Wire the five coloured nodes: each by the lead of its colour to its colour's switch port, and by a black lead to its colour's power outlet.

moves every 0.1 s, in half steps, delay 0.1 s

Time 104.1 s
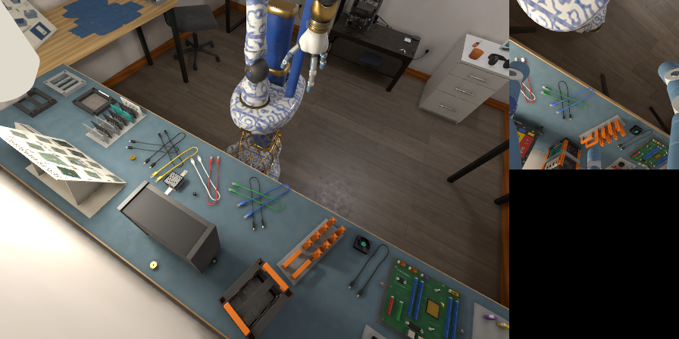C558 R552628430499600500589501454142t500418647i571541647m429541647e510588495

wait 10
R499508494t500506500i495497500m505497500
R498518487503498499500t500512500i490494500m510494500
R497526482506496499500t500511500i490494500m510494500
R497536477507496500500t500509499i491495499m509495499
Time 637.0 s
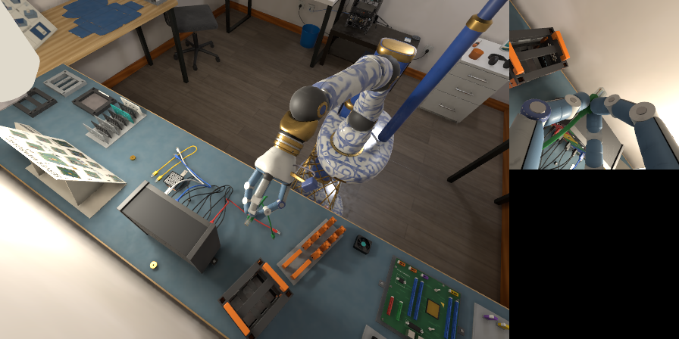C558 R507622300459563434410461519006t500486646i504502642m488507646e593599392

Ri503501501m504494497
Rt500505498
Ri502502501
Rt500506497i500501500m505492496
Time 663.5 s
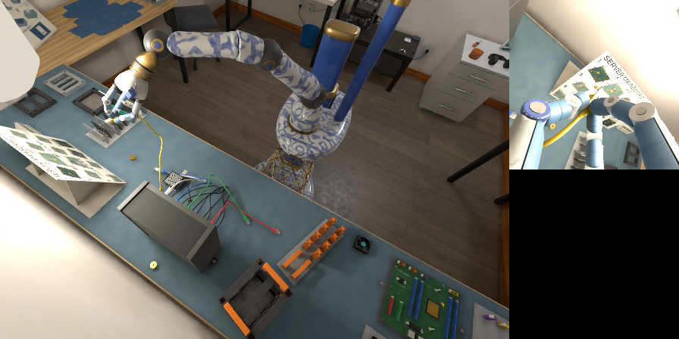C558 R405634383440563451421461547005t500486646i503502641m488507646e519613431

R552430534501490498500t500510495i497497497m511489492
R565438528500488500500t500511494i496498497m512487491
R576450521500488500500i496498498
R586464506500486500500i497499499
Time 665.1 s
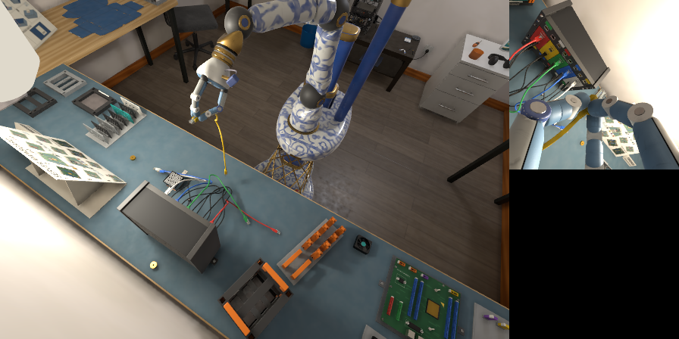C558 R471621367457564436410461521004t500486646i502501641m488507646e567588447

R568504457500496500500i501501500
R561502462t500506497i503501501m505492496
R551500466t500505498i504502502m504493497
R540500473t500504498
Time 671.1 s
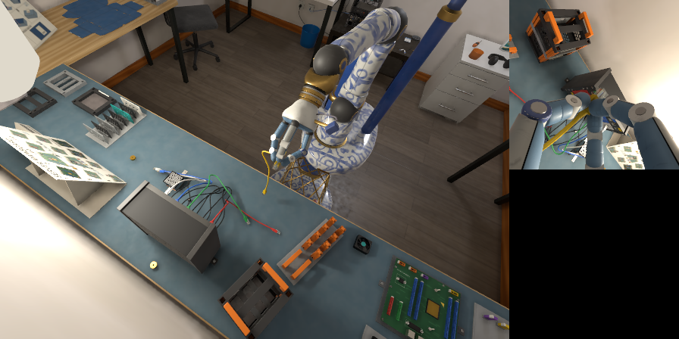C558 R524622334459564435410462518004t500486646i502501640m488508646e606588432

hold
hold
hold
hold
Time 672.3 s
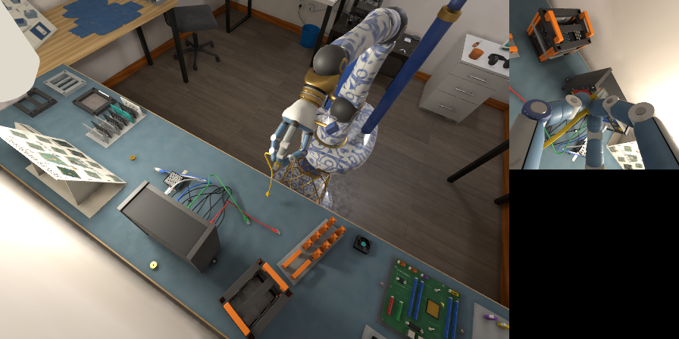C558 R524623335460566437409462518004t500486646i502501640m488508647e605588432

R494542501522504490500t500504498i504502503m504493497
R493560503525506490500
R494580501523504489500t500506497i501501501m505492496
R494590501517504492500t500507497i499500500m507491495
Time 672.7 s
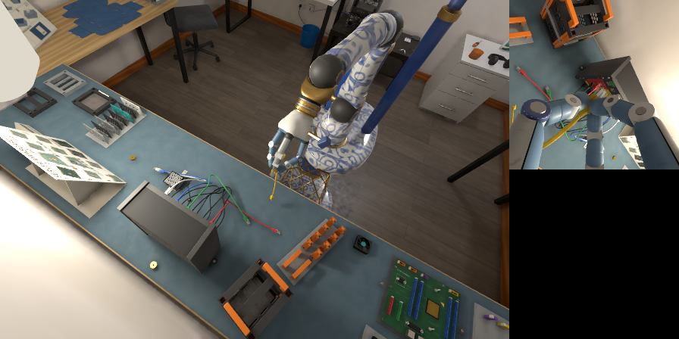C558 R523635335464578449407467515005t500486646i503502641m488508647e600588426

R497590501510502495500t500508496i498499499m508491494
R497578501m509490494
R493560500t500509496i497498498m510490494
R485552498t500508497i499499499m508491495
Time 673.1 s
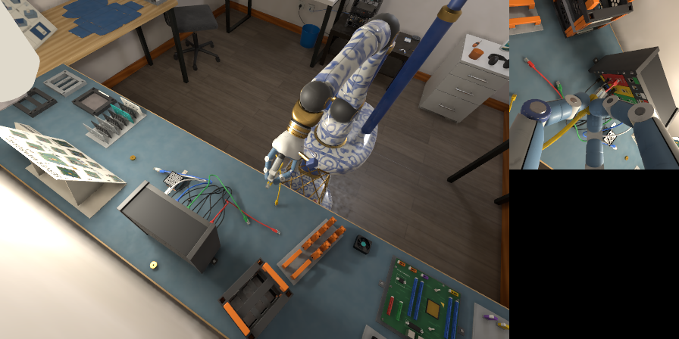C558 R521652335465581453406468514004t500486646i502501641m489507647e597589424

R472546492
R457542490m507491495
R436544486t500507497i501501501m506491496
R418548485t500506497i502501501m505492496
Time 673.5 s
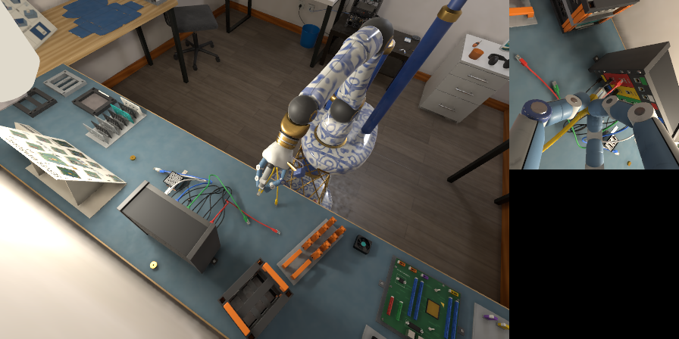C558 R513661333465581453406468514004t500486646i501501641m488508647e590591418

R406550489
R401552498t500507496m506491495
R401558508t500508496i500499500m507491495
R406562513499502502500t500509496i498499499m509489494
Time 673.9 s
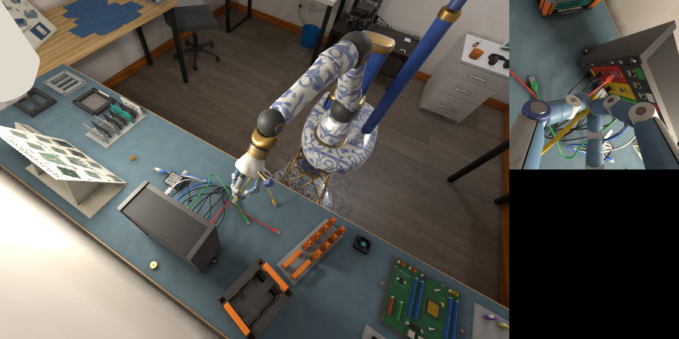C558 R492673332466582454406469514005t500486646i503502641m488508647e574598410

R413564512t500511495i495498497m512488492
R422562509
R436554498t500510495i497499498m511488492
R448548489i499499500m510488493
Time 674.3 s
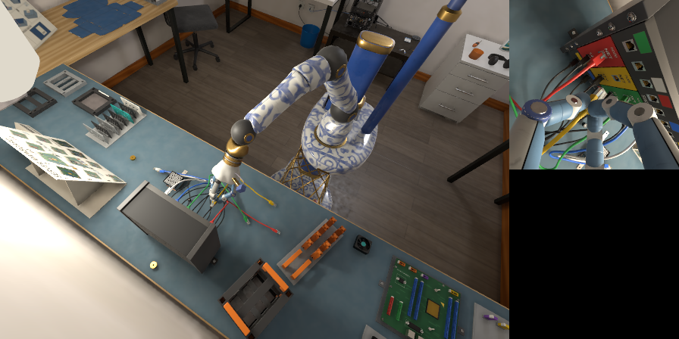C558 R478685334465582454406469514003t500487646i501501640m489508647e563604407

R459542482
R469534478t500508496i501500501m509489494
R479524478t500505498i504502503m505491496
R487516483i505503503
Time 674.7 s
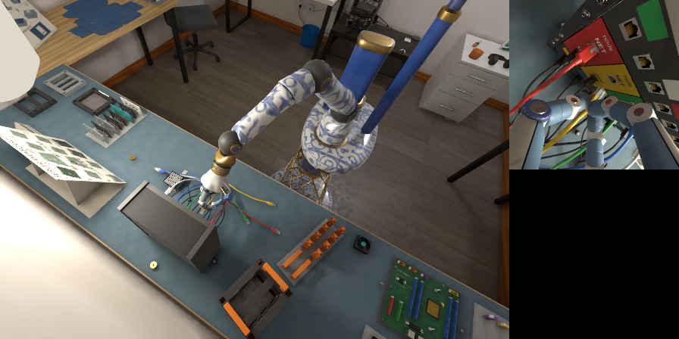C558 R469693330465582454406468514004t500486646i501501641m488508647e553614402

R494508491m505492496
Rm504493496
hold
Ri503501501
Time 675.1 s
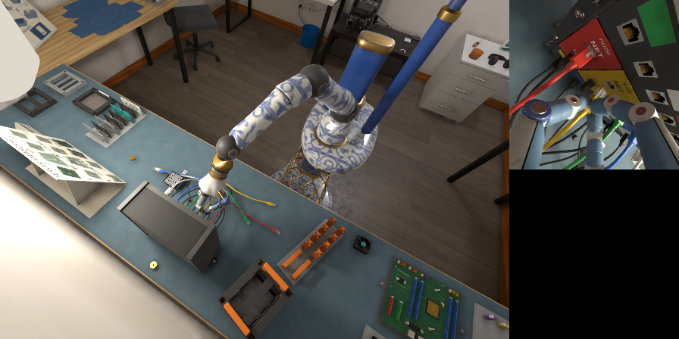C558 R468694329465581454406468515006t500486647i503502642m488508647e552616401

Rt500506497i502500501m505492497
Rt500507496i501499500m506492496
R498498499497498498500t500508496i500499500m507491495
R493498496491496495500i499499500m508491495
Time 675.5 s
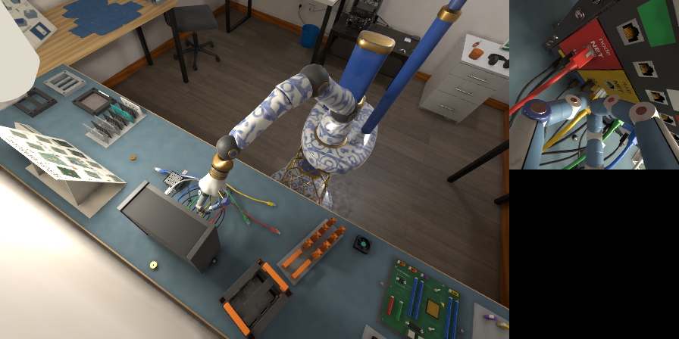C558 R468694328466581453406469514005t500486646i503501641m488508647e552616402

R490498494490494494500i499499499m509490494
R491500495492496498500
R496498495t500507497i501501501m507491496
Rt500506497i503502502m505492496
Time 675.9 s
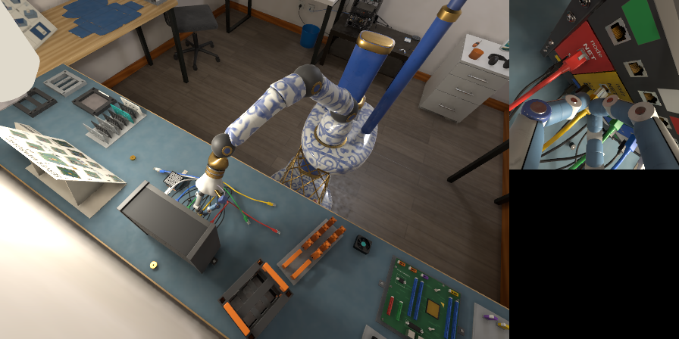C558 R466694327469579448405471513005t500486646i503501641m488508647e548618404

hold
Ri501501501m506492496
Rt500507497i499500500m507491495
R500500500t500508496i498500499m508490494
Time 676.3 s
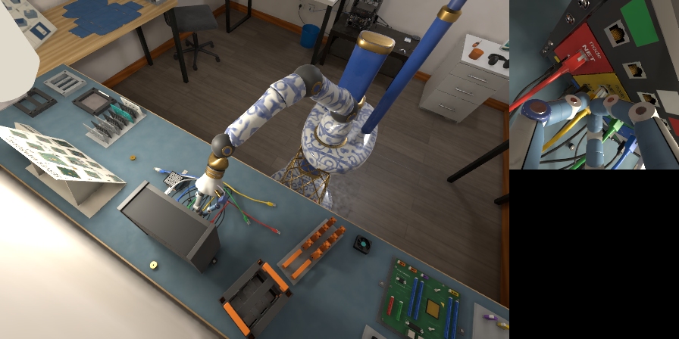C558 R466694327469579448405471513005t500486646i503501641m488508647e548618404

hold
R498502499
hold
R498502499
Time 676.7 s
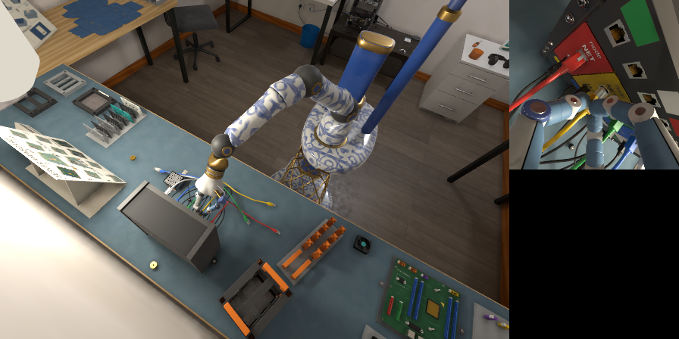C558 R466694327469579448405471513004t500486646i502502641m488507647e548618404

hold
hold
hold
Ri500499500
R500500500
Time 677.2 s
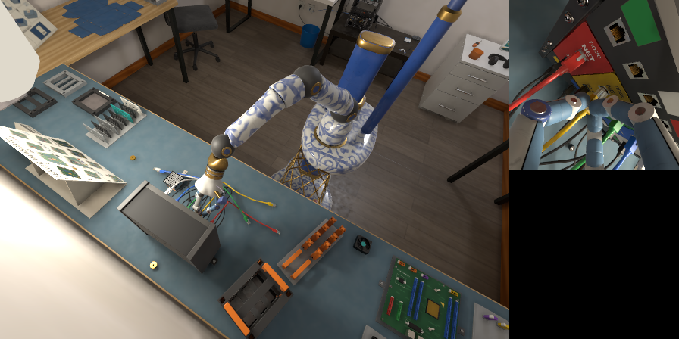C558 R466695327469579448405471513004t500486646i502501641m488507647e548618404

hold
hold
hold
R499500497
hold
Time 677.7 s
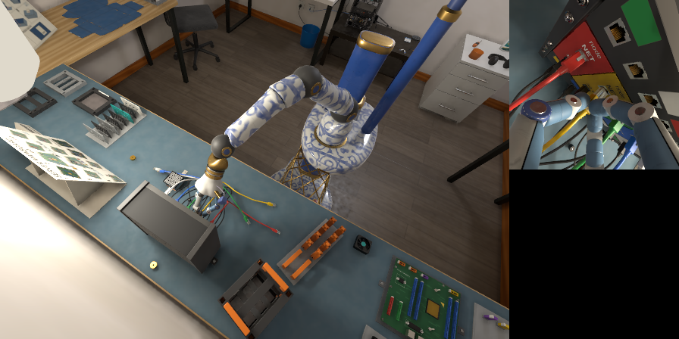C558 R466695327469579448405471513004t500486646i502501641m488507647e548619404

R498500496
R498500496
R498500496
hold
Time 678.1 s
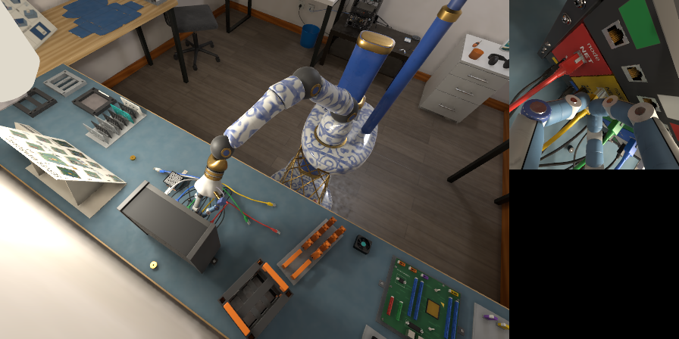C558 R466695326469579448405471513004t500486646i502501641m488507647e548619403

hold
hold
R498500499497500501500
R498500499493500503500
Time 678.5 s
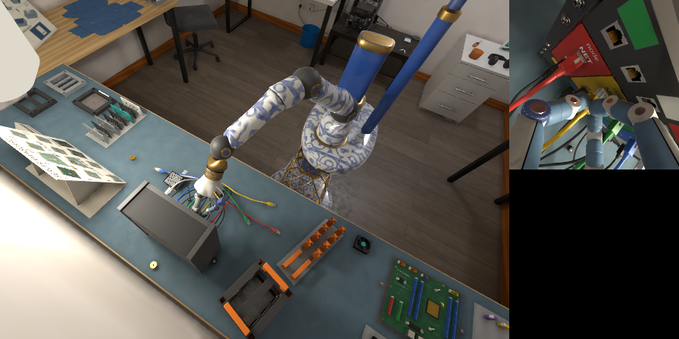C558 R466695326469579447405471514004t500486646i502501641m488507647e548619403

R498500496492500505500
R498500496492500505500t500510495i499498499m509489493
R498500496493500503500t500511495i497498498m511488492
R498500496492502505500t500512494i495498497m512487491
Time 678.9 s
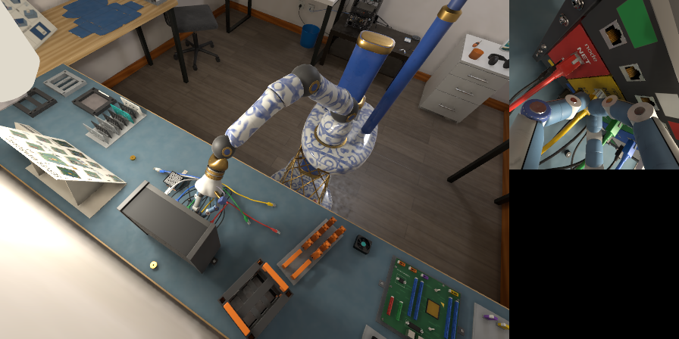C558 R465695325466575443406469515004t500486646i501500640m488507646e547619406

R496500495492502505500
R496498495492500505500i497499498
Ri498499499
R498500496
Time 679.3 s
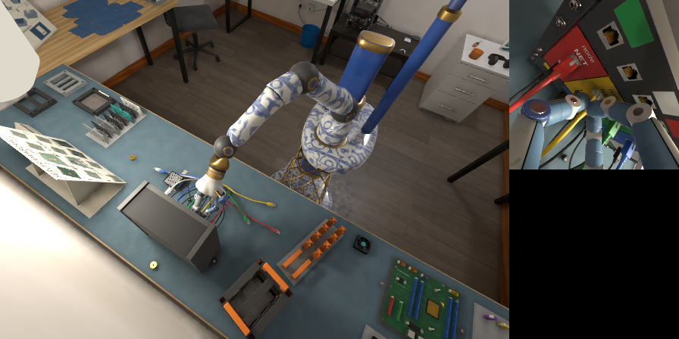C558 R465695325464572440407467517003t500486646i500500640m488507646e546618409

hold
Ri499500500m512488492
Rt500509496m509491494
R498500499t500503499i499500500m503497498
R500500500t500499500i501500500m499500500
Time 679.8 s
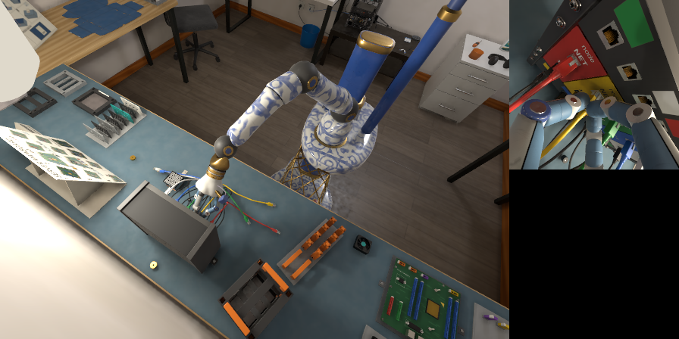C558 R465695325464571440407467517003t500486646i500500640m488507646e546618409

R502500501t500499500i501501500m499500500
R502500504499500502500t500498499i503501500m499500499
R505506510490500508500t500498499i503502500m498501499
R509512515482500515500t500496500i504502501m497502500
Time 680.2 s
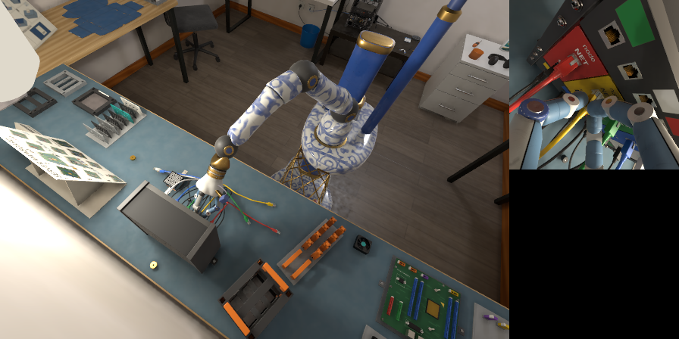C558 R466695325462569438408465517008t500483646i502501640m486508646e545618412

R508516517477500519500t500497500
R506514513477500519500t500499500m498501500
R502506508484498511500t500501500
Ri498500498
